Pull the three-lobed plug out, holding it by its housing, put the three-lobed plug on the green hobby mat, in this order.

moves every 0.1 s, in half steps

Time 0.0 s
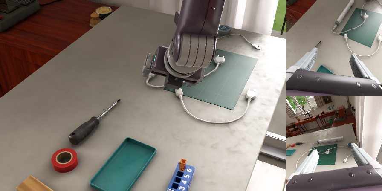C538 R622605520408529526530511595094e680522488 L511618424487573567597524491094e536509394

R502500501 L502498501
L502502514496500502500
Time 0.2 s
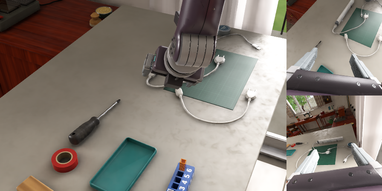C538 R622605520408529526530510595094e680522488 L511618424487574567597525491094e536509394

R503498500 L500506533492502504500
L500512558487504507500
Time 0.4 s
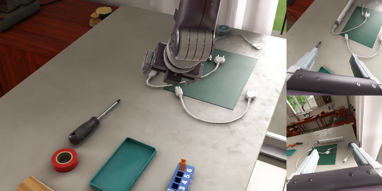C538 R622605520408529526530510595094e680522488 L511620429487576564596526489094e535509397

L498518583481506511486
L500524594479506511500
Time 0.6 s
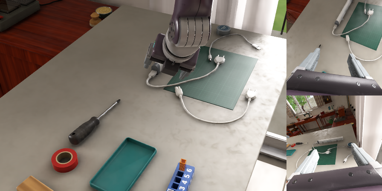C538 R622605520408529526530510595094e680522488 L510622439485580558595529485080e532508405

L501528595477506513486
L504530592476508511500
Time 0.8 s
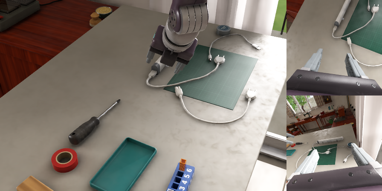C538 R622605520408529526530510595094e680522488 L510626449483584551593531480066e530508417

L505534591477508510486
L502538588477508510500
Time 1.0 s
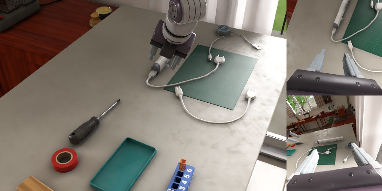C538 R622605520408529526530510595094e680522488 L511630459482588544591532474052e529510429

L500542587477508510486
L499546586477508510500
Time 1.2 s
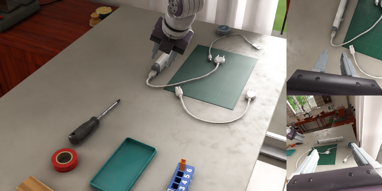C538 R622605520408529526530511595094e680522488 L510635468480591537589532468038e529513442

L495552580477508510500
L494552572478508508500
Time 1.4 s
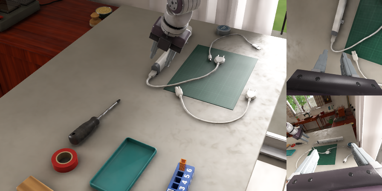C538 R622605521408529526530511595094e680522488 L509642477478593529587532462038e531518453

L492550558482508506500
L493540541486506504500
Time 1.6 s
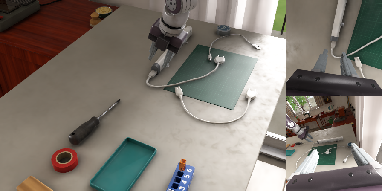C538 R622605521408529526530511595094e680522488 L508647483478595523585530458038e532523461

L494528523490504503500
L496516512495502503500
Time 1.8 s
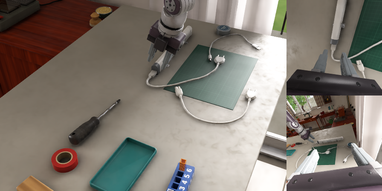C538 R622605521408529526530511595094e680522488 L508650485478595520585529456038e533526465

hold
hold
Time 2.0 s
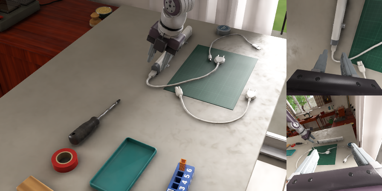C538 R622605520408529526530511595094e680522488 L508651485477595520584530455038e534528465

hold
L503498500
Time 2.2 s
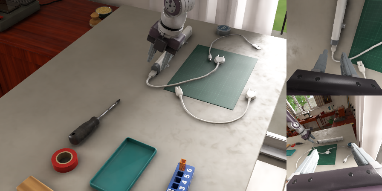C538 R622605520408529526530511595094e680522488 L508651485477595520584530455038e534528465

hold
L500500500
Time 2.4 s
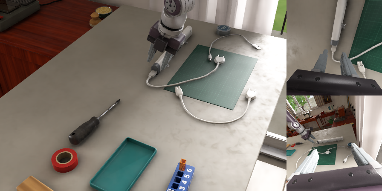C538 R622605521408529526530511595094e680522488 L508651485477595520584530455038e535528465

L499510502
L496520505500500500490
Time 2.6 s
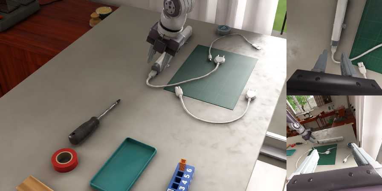C538 R622605520408529526530511595094e680522488 L507653486477595520584530455037e535529465

L493528505
L492528507
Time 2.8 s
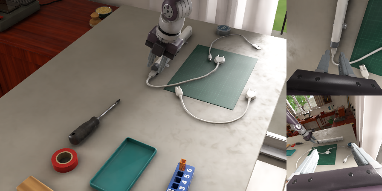C538 R622605521408529526530511595094e680522488 L506655487477595520584530455028e535533465

L493530505502502501500
L493528505
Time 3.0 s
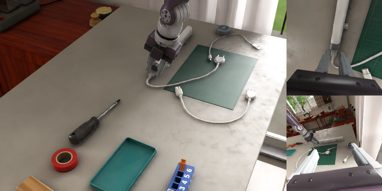C538 R622605521408529526530511595094e680522488 L505660487477595521584530455028e534537466

L496522505
L498514503
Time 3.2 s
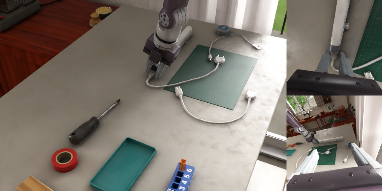C538 R622605520408529526530511595094e680522488 L505662488477595521584530455028e533540466

Re499500502 L499508502e507514498
Re498500503 L500504500e508510496
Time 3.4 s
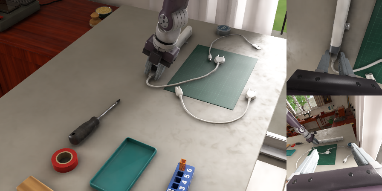C538 R622605521408529526530511595094e680522488 L504664488477595521584530455028e534541466

hold
L501498498500500500472
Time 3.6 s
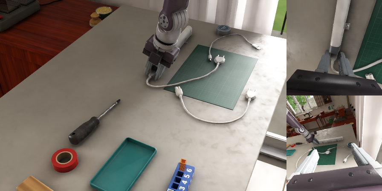C538 R622605520408529526530511595094e680522488 L504664488477595521584530455028e534542466

hold
hold
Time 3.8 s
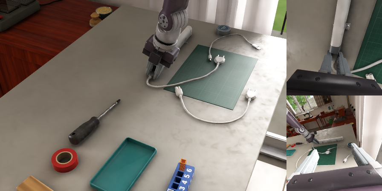C538 R622605520408529526530511595094e680522488 L504664488477595521584530455018e534542466

hold
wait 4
L504498498
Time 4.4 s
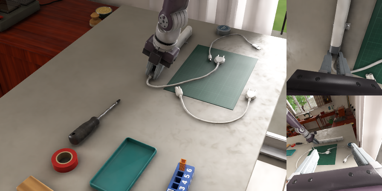C538 R622605520408529526530511595094e680522488 L504664488477595521584530455018e534542466

L504496498
hold
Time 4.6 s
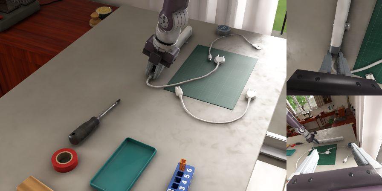C538 R622605521408529526530511595094e680522488 L504663488477595521584530455018e534542466

hold
L502496494
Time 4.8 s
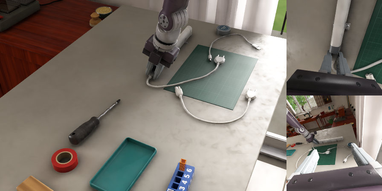C538 R622605521408529526530511595094e680522488 L504663488477595521584530455018e534542466

L499496489
L497496485
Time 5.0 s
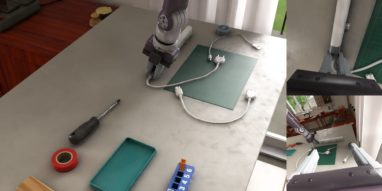C538 R622605521408529526530511595094e680522488 L504664488477595521584531455018e534541466

L495494481
R501498496 L493494477
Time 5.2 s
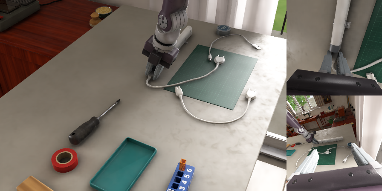C538 R622605521408529526530511595094e680522488 L504663487477595521584530455018e533541465

L495494478
L496494486
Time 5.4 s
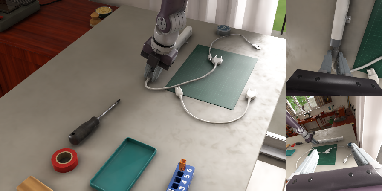C538 R622605520408529526530511595094e680522488 L503663485477595521584530455018e532541463

L495494491
L497488490
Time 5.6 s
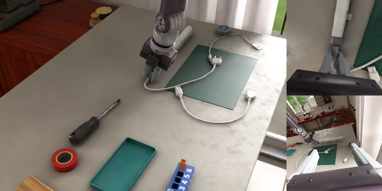C538 R622605520408529526530511595094e680522489 L502663483477595521584530455018e532541462

R501498498 L503478490
L510472490
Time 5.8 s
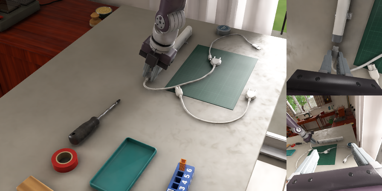C538 R622605521408529526530511595094e680522489 L502661482477595521584530455018e532538461

L513474493
L509484495
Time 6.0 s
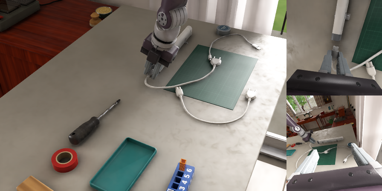C538 R622605520408529526530511595094e680522488 L503658482477595521584531455018e533536461

L504494498
hold
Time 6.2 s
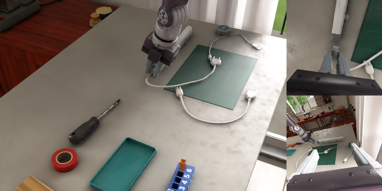C538 R622605520408529526530511595094e680522488 L503657482477595521584530455018e533535461

hold
L520496501498500499500
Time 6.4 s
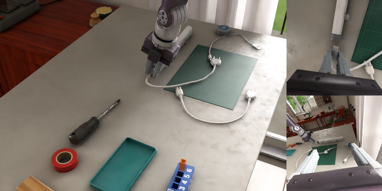C538 R622605521408529526530511595094e680522488 L503657482477595521584530455018e533535461

R504498498e499500502 L539494503e526494505
L556492503500500497500
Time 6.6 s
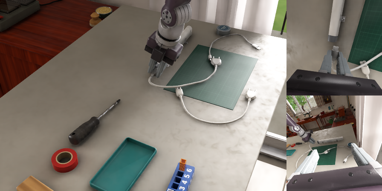C538 R622605521408529526530510595094e680522489 L507657482477595520584530455018e536534462

L569492503498500496500
L575494506497500495500
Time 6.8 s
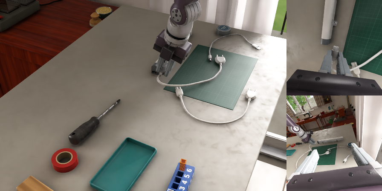C538 R622605521408529526530511595094e680522489 L514656483479596519585528455018e540533463

L576498507498500493500
L575500506498500493500
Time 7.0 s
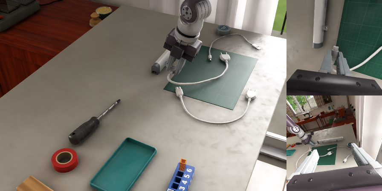C538 R622605521408529526530511595094e680522489 L520656483480596519585526454018e548533463

L573504504498498493500
L559512503498498493500
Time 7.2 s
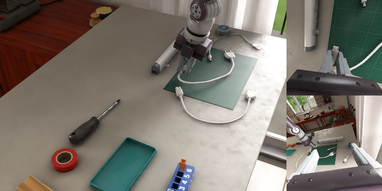C538 R622605521408529526530511595094e680522489 L530657484483597517586523454018e555534462

L540520501498500496500
L521524499
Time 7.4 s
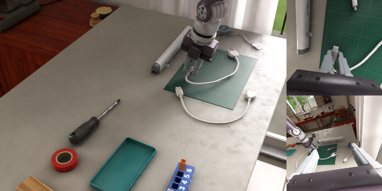C538 R622605521408529526530511595094e680522489 L535659485484597516586521454018e558536462

L508522499
L503516500
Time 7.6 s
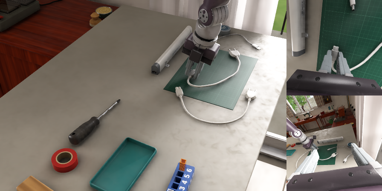C538 R622605521408529526530511595094e680522489 L535662485485597516586521454018e559539462

L501508498
L501502498
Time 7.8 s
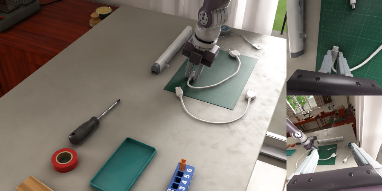C538 R622605521408529526530511595094e680522489 L535663485485597516586521454018e559540462

hold
hold
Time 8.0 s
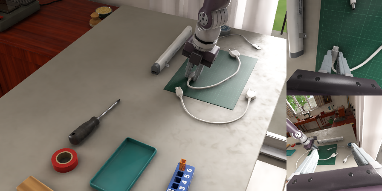C538 R622605521408529526530511595094e680522489 L536663485485597516586521454018e559540462

hold
L501498498500500500510
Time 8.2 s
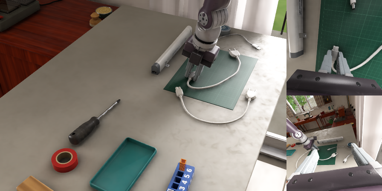C538 R622605521408529526530511595094e680522489 L535663485485597516586521454019e559540462

L501498498500500500509
hold
